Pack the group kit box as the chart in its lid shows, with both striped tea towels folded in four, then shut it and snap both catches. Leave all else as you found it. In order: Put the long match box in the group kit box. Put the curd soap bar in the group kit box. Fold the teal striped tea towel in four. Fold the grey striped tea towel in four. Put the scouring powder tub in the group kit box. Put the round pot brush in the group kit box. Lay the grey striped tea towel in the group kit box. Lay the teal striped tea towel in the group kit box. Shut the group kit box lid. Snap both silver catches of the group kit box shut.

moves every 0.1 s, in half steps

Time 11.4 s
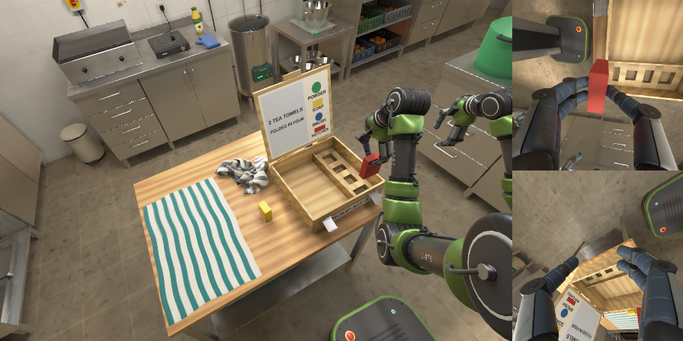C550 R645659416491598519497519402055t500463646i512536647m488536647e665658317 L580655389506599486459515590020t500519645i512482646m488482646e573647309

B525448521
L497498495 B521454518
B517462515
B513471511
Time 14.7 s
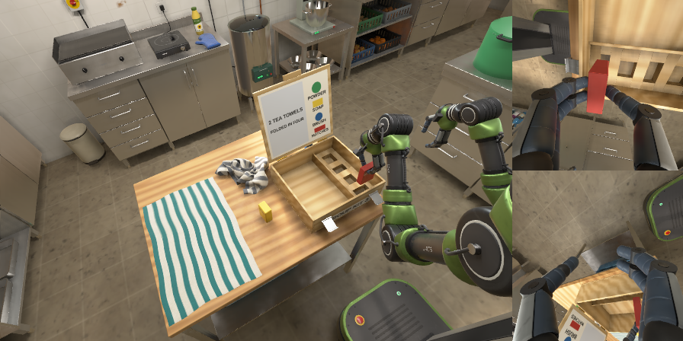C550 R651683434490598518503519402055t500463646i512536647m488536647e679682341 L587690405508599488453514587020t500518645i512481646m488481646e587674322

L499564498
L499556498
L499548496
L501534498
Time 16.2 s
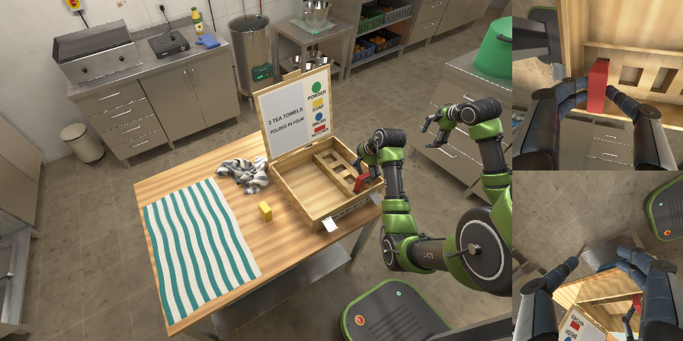C550 R651683434490598518503519402055t500463646i512536647m488536647e679682341 L587703405508599488453514587020t500518645i512481646m488481646e586676316

L501510498
L501512498
L501512498
L499512498
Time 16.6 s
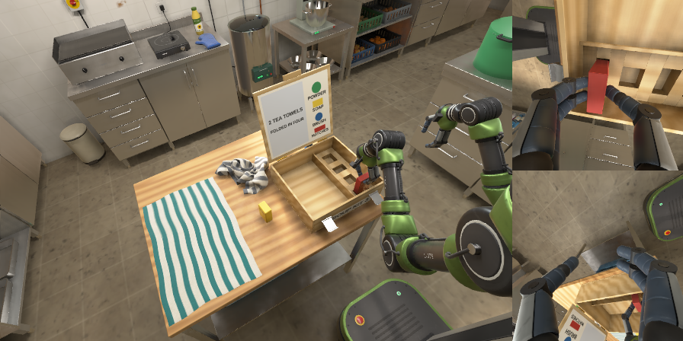C550 R651683434490598518503519402055t500463646i512536647m488536647e679682341 L587705405508599488453514587020t500518645i512481646m488481646e586676315

L499512498
L499512498498498499500
L501512498
L500512500498500499500
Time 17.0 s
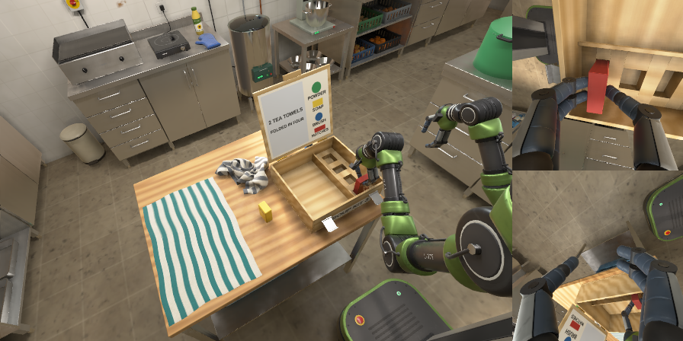C550 R651683434490598518503519402055t500463646i512536647m488536647e679682340 L587707405508599487453515587020t500518645i512481646m488481646e586676315

L498512499498500499500
L498512499
L498512499499500498500
L500514500
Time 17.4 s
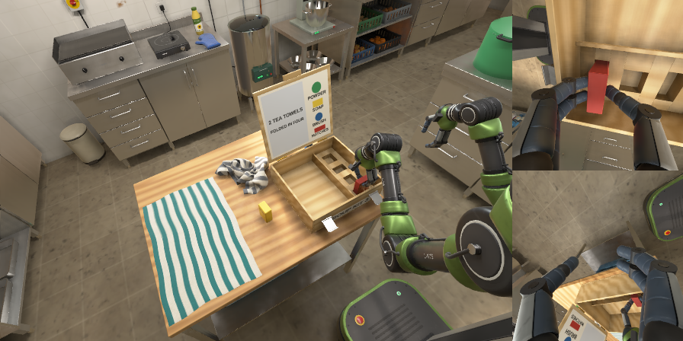C550 R651683434490598518503519402055t500463646i512536647m488536647e679682341 L587709405508599486453516587020t500518645i512481646m488481646e586676315

L498514499498500499500
L499512498498500499500
L499508498
L501504498
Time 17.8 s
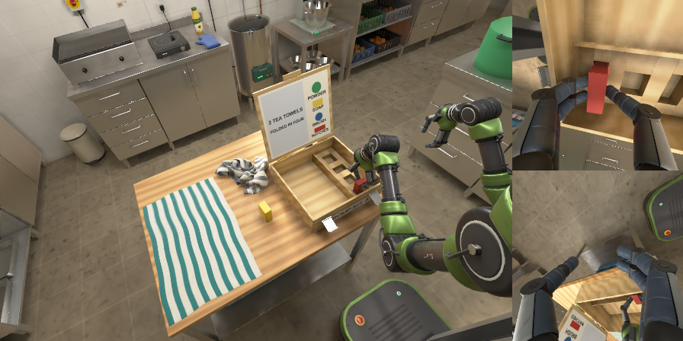C550 R651683434490598518503519402055t500463646i512536647m488536647e679682340 L586712406509598485453518587020t500518645i512481646m488481646e586676315

L501502498
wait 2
Lt500494498i500506499m500506498
Lt500498500i500502500m500502500
Lt500501500i500499500m500499500
Lt500502500i500498500m500498500
Lt500503500i500497500m500497500
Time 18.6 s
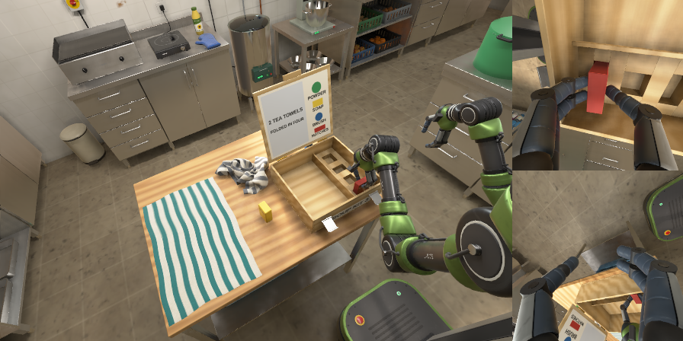C550 R651683434490598518503519402055t500463646i512536647m488536647e679682340 L587712406509598485453518587023t500520645i512480646m488480646e586676315

Lt500504500i500496500m500496500
Lt500505500
Lt500504500
Lt500503500
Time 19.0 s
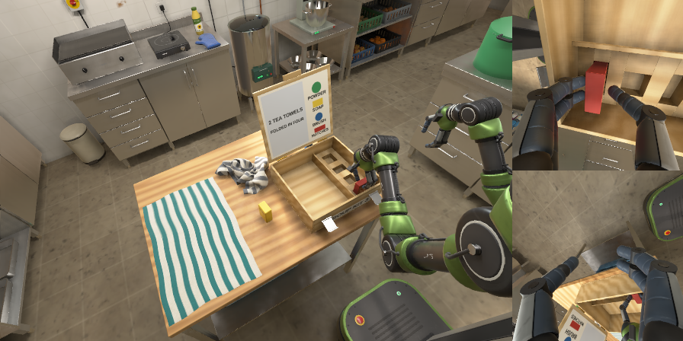C550 R651683434490598518503519402055t500463646i512536647m488536647e679682341 L586712406509598485453518587032t500525645i512476646m488476646e586676315

Li500499500m500499500
Lt500501500
L501492498
L501482498
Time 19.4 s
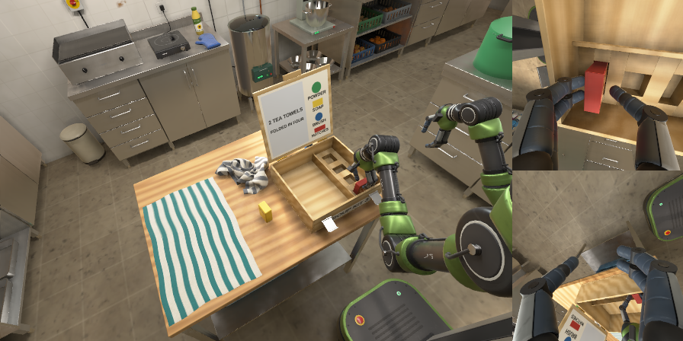C550 R651683434490598518503519402055t500463646i512536647m488536647e679682341 L587712406509598485453518587034t500526645i512475646m488475646e586676315

L501464498
L497448497
L487434494500494500500
L472428490500488500500
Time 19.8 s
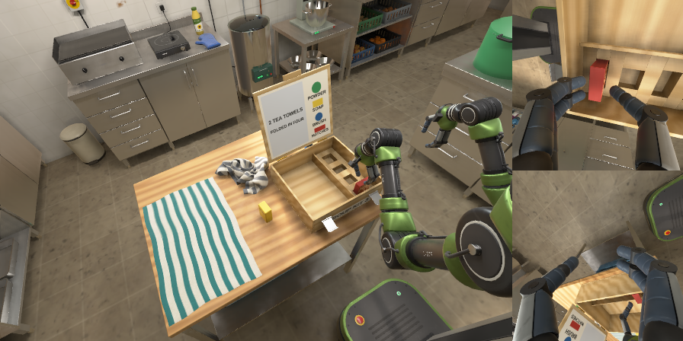C550 R651683434490598518503519402055t500463646i512536647m488536647e679682340 L585703405509598485452517586034t500526645i512475646m488475646e586676317

L444434484501474502500
L413446476501460502500
L380464469503444503500
L355478462505432505500
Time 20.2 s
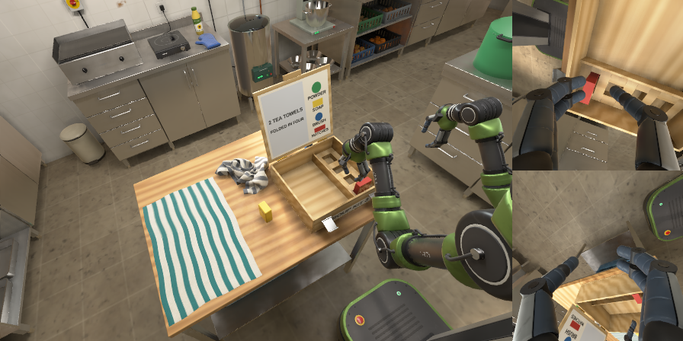C550 R651683434490598518503519402055t500463646i512536647m488536647e679682340 L570694402511599489432516572034t500526645i512475646m488475646e582675318

L341488458504426507500
L336492456504422509500
L334496456502422509500
L333498458502422509500
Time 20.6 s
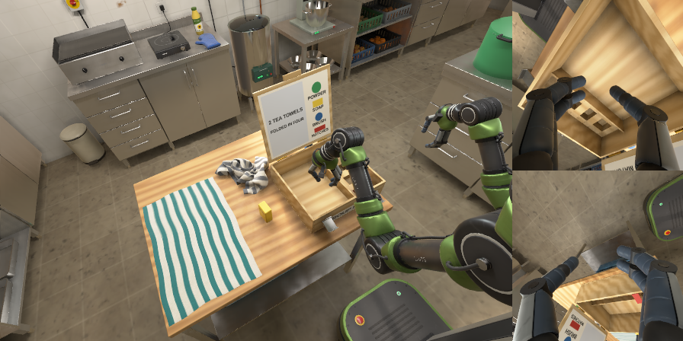C550 R651683434490598518503519402055t500463646i512536647m488536647e679682340 L542693395511599497407511534034t500526645i512475646m488475646e575675316

L335500458501422511500
L335502458501422511500
L335504458499422510500
L335506458497422510500
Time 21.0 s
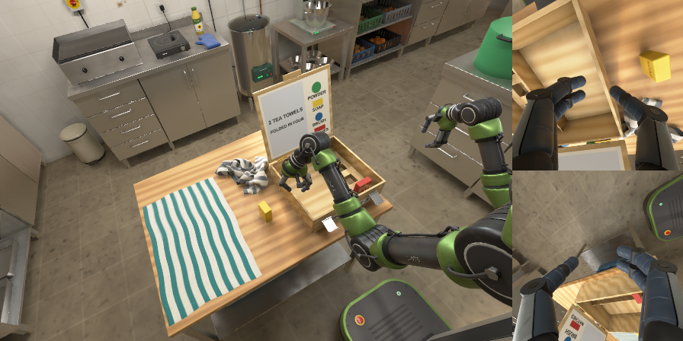C550 R651683434490598518503519402055t500463646i512536647m488536647e679682340 L514694388506600501401506488034t500526645i512475646m488475646e566673319

L343510460497426510500
L356516464495432509500
L384522470496446507500
L415526478496460507500
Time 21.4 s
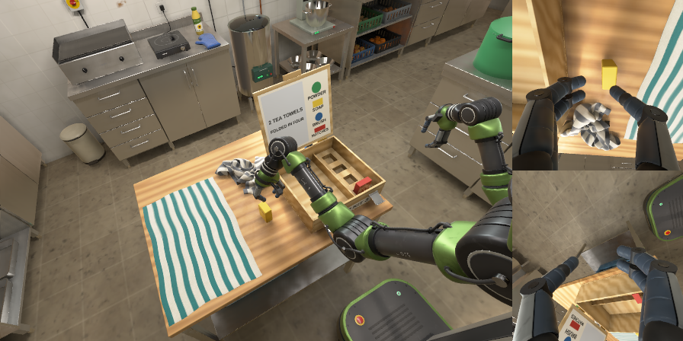C550 R651683434490598518503519402055t500463646i512536647m488536647e679682340 L490697382502600500412502452034t500526645i512475646m488475646e554667324

L450526486498476506500
L475522493
L493514496501494502500
L501506498
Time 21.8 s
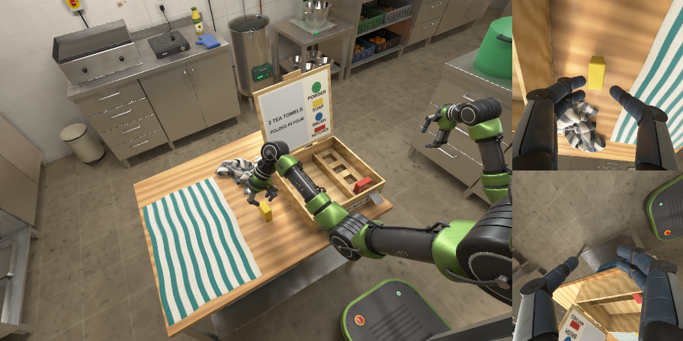C550 R651683434490598518503519402055t500463646i512536647m488536647e679682340 L485701381500600500417500445034t500526645i512475646m488475646e551666324

L502500499500500500500
hold
hold
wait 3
L504498499
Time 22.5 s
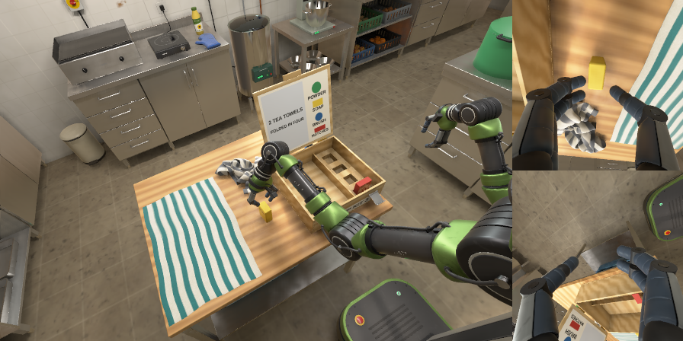C550 R651683434490598518503519402055t500463646i512536647m488536647e679682340 L485701381500600500416500445034t500526645i512475646m488475646e551666324

hold
hold
hold
L502506499t500505500i500495500m500495500
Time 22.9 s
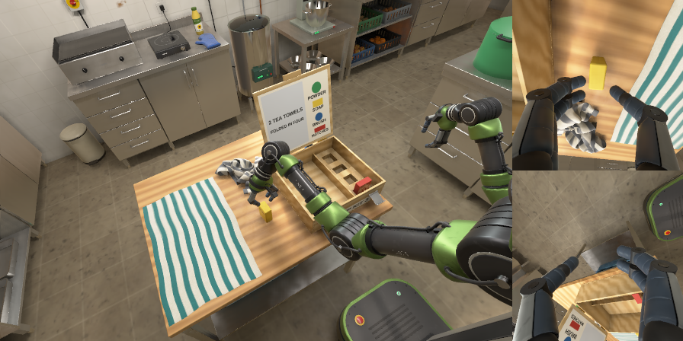C550 R651683434490598518503519402055t500463646i512536647m488536647e679682340 L485701381500600500416500445035t500526645i512475646m488475646e551666324

L502514501500498500500t500506500i500494500m500494500
L502528501
L502538501
L502548499500498500500
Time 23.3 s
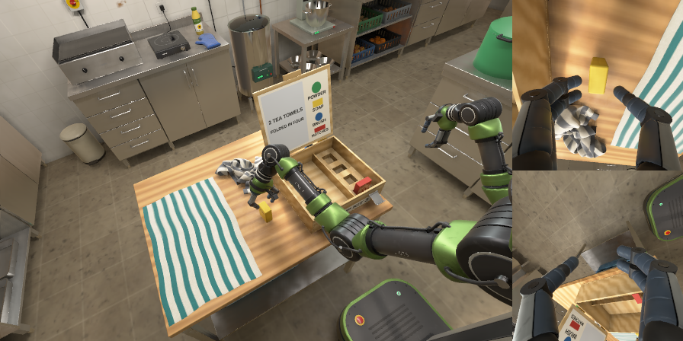C550 R651683434490598518503519402055t500463646i512536647m488536647e679682340 L485706382500600500417500444046t500532645i512469646m488469646e552666324

L502550499
L502546499
L502538499
L502526501
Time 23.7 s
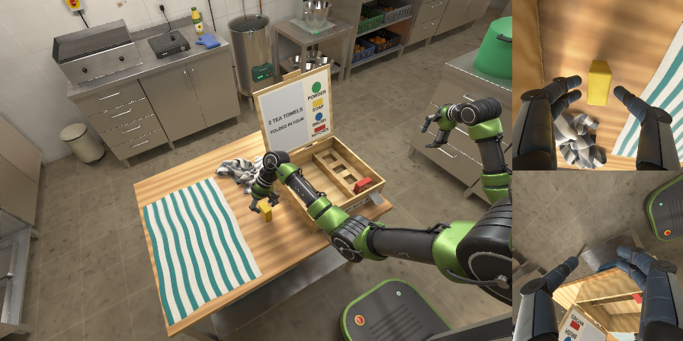C550 R651683434490598518503519402055t500463646i512536647m488536647e679682340 L486714382500600500417500444046t500532645i512469646m488469646e552667323

L502518499
hold
hold
L501500498
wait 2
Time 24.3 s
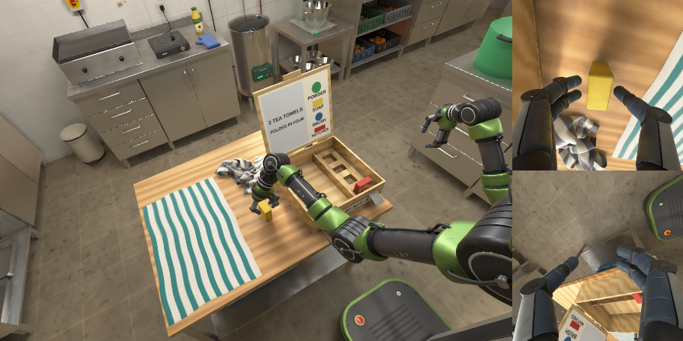C550 R651683434490598518503519402055t500463646i512536647m488536647e679682340 L486716382500600500417500444046t500532645i512469646m488469646e553667323

hold
Lt500495500i500504500m500504500
hold
Lt500495500i500504500m500504500
Lt500495500i500504500m500504500
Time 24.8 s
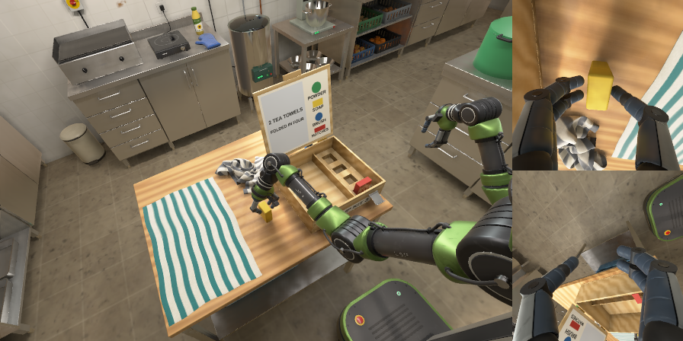C550 R651683434490598518503519402055t500463646i512536647m488536647e679682340 L486716382500600500417500444037t500527645i512473646m488473646e553667323

Lt500495500i500504500m500504500
Lt500495500i500504500m500504500
Lt500501500i500504500m500504500
Li500504500m500504500
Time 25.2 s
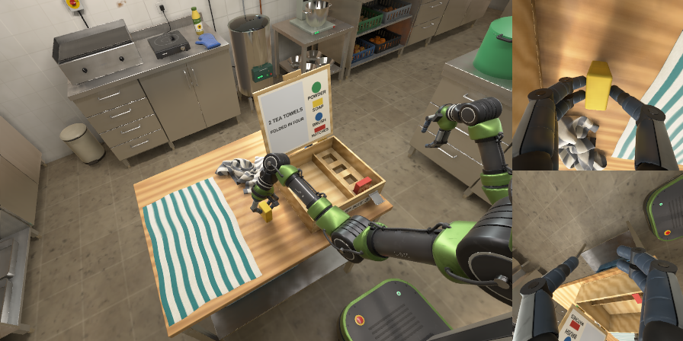C550 R651683434490598518503519402055t500463646i512536647m488536647e679682340 L486716382500600500417500444031t500525646i512477646m488477646e553667323

Lt500498499i500500501m500499500
Lt500491498i500502500m500501500
Lt500487497i500505498m500504499
Lt500488497i500508497m500507498
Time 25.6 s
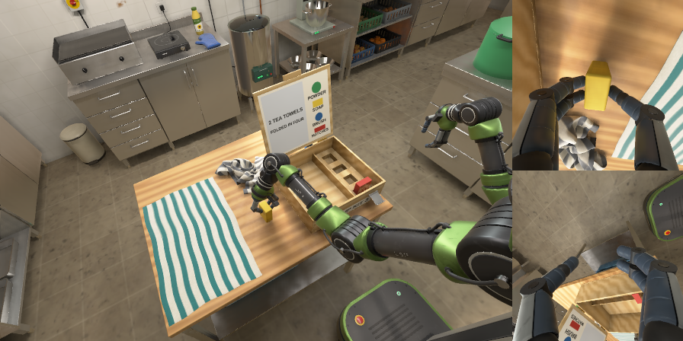C550 R651683434490598518503519402055t500463646i512536647m488536647e679682340 L486716382500600500417500444028t500521645i512477647m488476646e553667323

L501494498i500510497m500509498
L501488498
L501476498
L501458498
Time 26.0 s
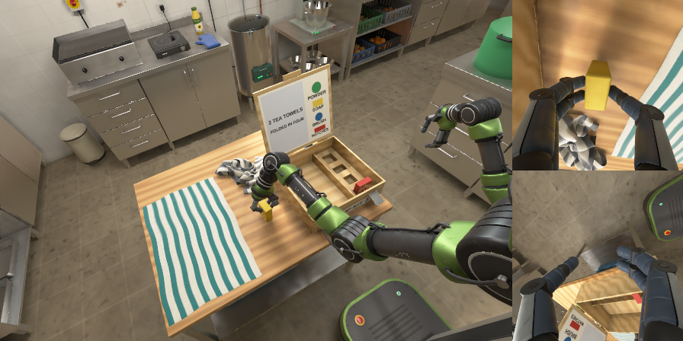C550 R651683434490598518503519402055t500463646i512536647m488536647e679682340 L486714382500600500417500444028t500521645i512477646m488477647e552667323

L502436499
L502414499
L504394501
L506382502500504500500
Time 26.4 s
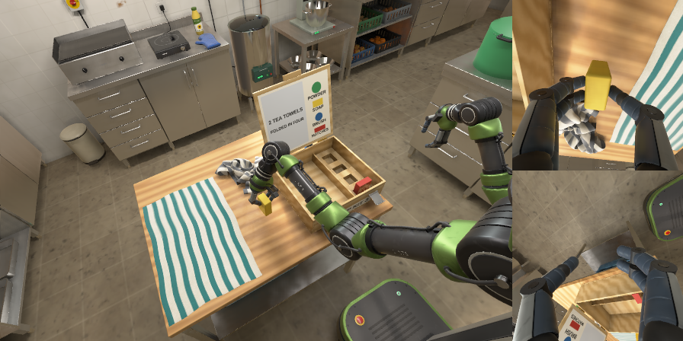C550 R651683434490598518503519402055t500463646i512536647m488536647e679682340 L486699382500600500417500444028t500522645i512477646m488477647e551666324

L520386510500510500500
L540400521500522500500
L568424538500536500500
L593448555500550500500
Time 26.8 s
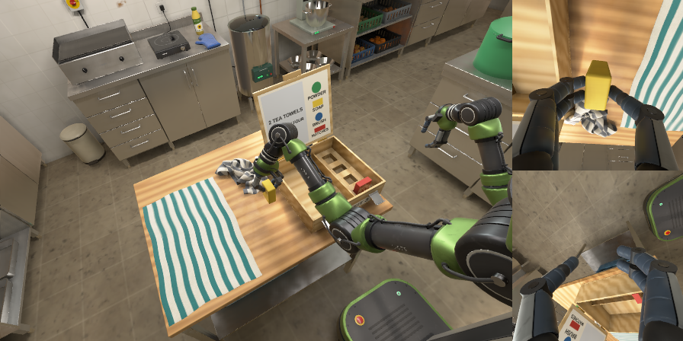C550 R651683434490598518503519402055t500463646i512536647m488536647e679682340 L493683386500600500410500457027t500522645i512477646m488477647e552664328

L614470567500562500500
L627484575500570500500
L632490578500574500500
L634492579500574500500
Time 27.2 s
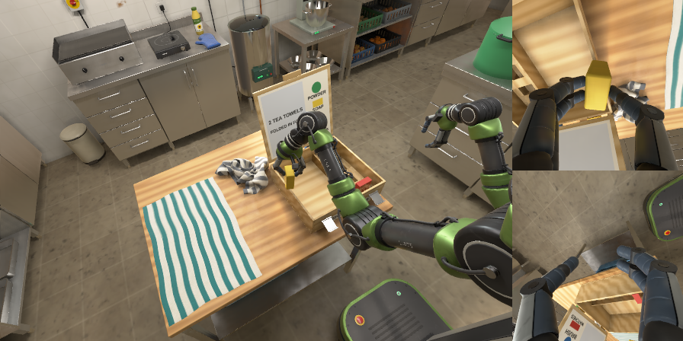C550 R651683434490598518503519402055t500463646i512536647m488536647e679682340 L514680400500600500400500496027t500522645i512477646m488477647e561666330

L634494579501574498500
L634498579501574498500
L634498579501574498500
L634500579500574500500
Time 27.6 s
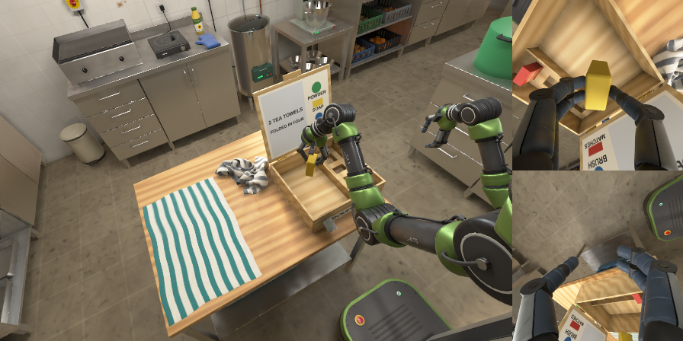C550 R651683434490598518503519402055t500463646i512536647m488536647e679682340 L537680414500600499408500540027t500522645i512477646m488477647e571666333

L634502579502574501500
L634504579502574499500
L627508575502570499500
L616518568501564498500
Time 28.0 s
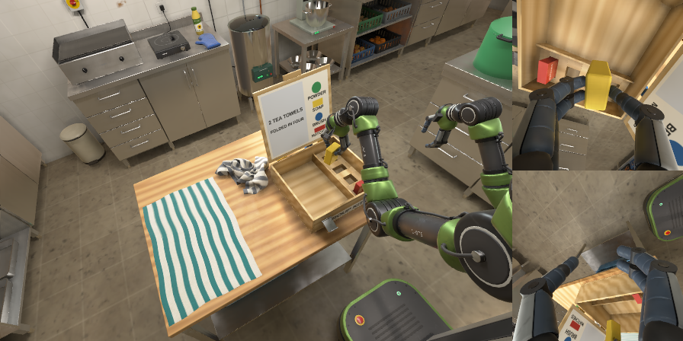C550 R651683434490598518503519402055t500463646i512536647m488536647e679682340 L560681428499600499433500574027t500522645i512477646m488477647e578664337

L595532555501552498500
L570548540501540498500
L543562524502524499500
L520572512502512499500
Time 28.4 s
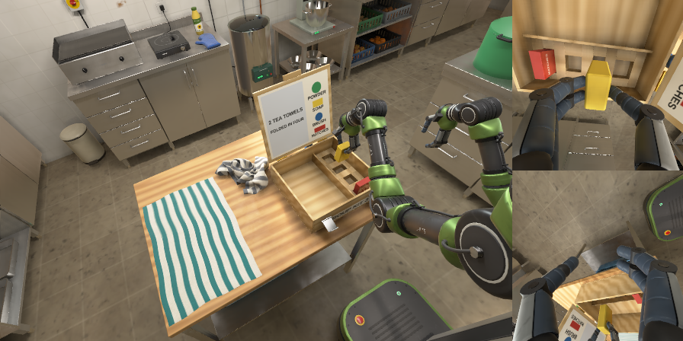C550 R651683435490598518503519402055t500463646i512536647m488536647e679682340 L572690435499600499452500588027t500522645i512477646m488477647e583663339

L506572502
L501564498
L499552496
L499536498
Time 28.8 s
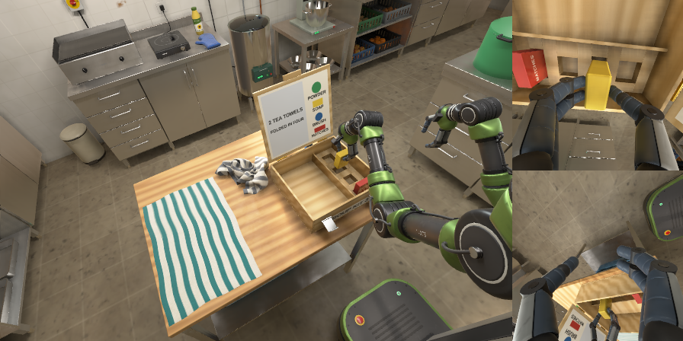C550 R651683434490598518503519402055t500463646i512536647m488536647e679682340 L572701435500600500453500588027t500522645i512477646m488477647e583665336

L499520498
L499508498
hold
hold
hold
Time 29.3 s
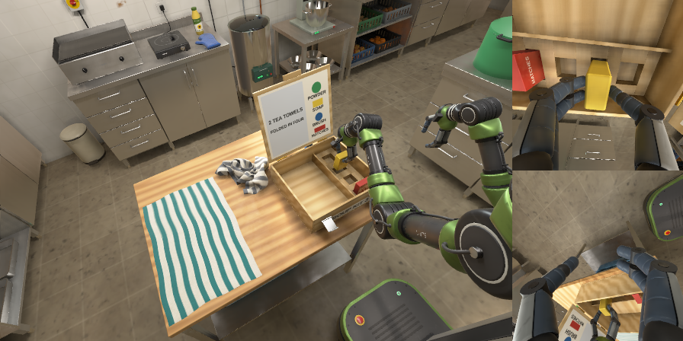C550 R651683435490598518503519402055t500463646i512536647m488536647e679682340 L572703435500600500452500588027t500522645i512477646m488477647e583666335

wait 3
L499498496
hold
hold
L499498498t500491497m500509497
L498500499499500498500
L498504499
L496508499497498495500
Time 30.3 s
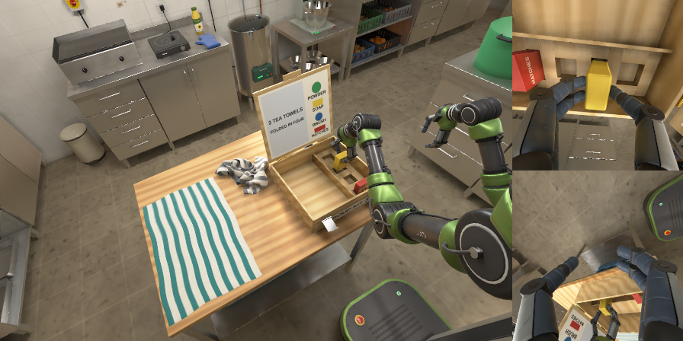C550 R651683434490598518503519402055t500463646i512536647m488536647e679682340 L572704435501600499453501588027t500522645i512478646m488477646e582666335

L496510499498498493500
L496510499
L498510499
L501512498
